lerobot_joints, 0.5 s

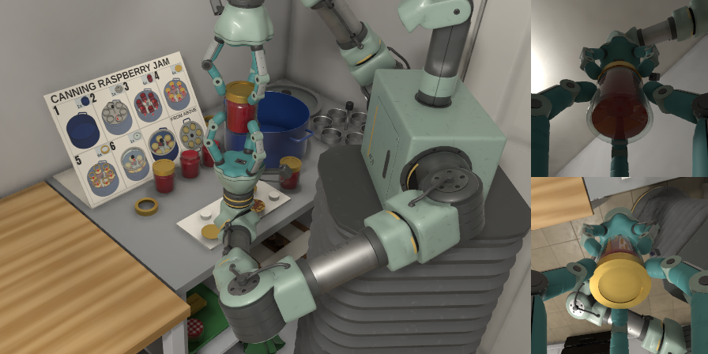R joints 140 2 -97 70 -86 127 26, 391 50 486, 0 0 -100, -100 1 0, 52, tips 0 -33 146, 30 18 146, -30 17 146. L joints 72 22 -101 111 24 124 -18, 390 51 424, -1 0 100, -47 -88 0, 51, tips 0 33 146, 28 -16 146, -30 -17 146. Torso joints 380. Base. Camera 441 919 926, -9 -81 -58, -100 8 6
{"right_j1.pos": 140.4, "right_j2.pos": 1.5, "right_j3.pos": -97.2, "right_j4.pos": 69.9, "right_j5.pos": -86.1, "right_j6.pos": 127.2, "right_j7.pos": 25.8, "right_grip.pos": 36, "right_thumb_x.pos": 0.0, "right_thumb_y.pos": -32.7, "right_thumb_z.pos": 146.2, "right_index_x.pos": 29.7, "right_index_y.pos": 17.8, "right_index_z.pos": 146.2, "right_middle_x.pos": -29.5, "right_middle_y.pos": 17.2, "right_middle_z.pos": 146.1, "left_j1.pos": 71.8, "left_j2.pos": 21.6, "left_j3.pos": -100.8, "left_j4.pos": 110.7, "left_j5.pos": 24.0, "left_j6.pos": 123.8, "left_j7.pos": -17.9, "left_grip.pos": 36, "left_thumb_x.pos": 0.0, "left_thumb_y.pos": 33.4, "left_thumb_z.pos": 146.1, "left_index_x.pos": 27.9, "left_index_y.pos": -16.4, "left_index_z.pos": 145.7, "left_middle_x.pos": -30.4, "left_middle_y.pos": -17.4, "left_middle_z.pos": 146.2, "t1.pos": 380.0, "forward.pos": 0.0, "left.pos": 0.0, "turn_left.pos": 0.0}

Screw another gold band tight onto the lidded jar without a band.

{"right_j1.pos": 141.1, "right_j2.pos": 1.4, "right_j3.pos": -98.4, "right_j4.pos": 70.0, "right_j5.pos": -84.5, "right_j6.pos": 126.2, "right_j7.pos": 77.4, "right_grip.pos": 26, "right_thumb_x.pos": 0.0, "right_thumb_y.pos": -14.6, "right_thumb_z.pos": 140.1, "right_index_x.pos": 3.4, "right_index_y.pos": 6.1, "right_index_z.pos": 135.2, "right_middle_x.pos": -4.9, "right_middle_y.pos": 3.9, "right_middle_z.pos": 135.2, "left_j1.pos": 71.8, "left_j2.pos": 21.6, "left_j3.pos": -100.7, "left_j4.pos": 110.8, "left_j5.pos": 24.2, "left_j6.pos": 123.8, "left_j7.pos": -18.1, "left_grip.pos": 26, "left_thumb_x.pos": 0.0, "left_thumb_y.pos": 17.7, "left_thumb_z.pos": 141.0, "left_index_x.pos": 10.2, "left_index_y.pos": -5.9, "left_index_z.pos": 138.5, "left_middle_x.pos": -10.4, "left_middle_y.pos": -6.5, "left_middle_z.pos": 138.7, "t1.pos": 380.0, "forward.pos": 0.0, "left.pos": 0.2, "turn_left.pos": 0.0}
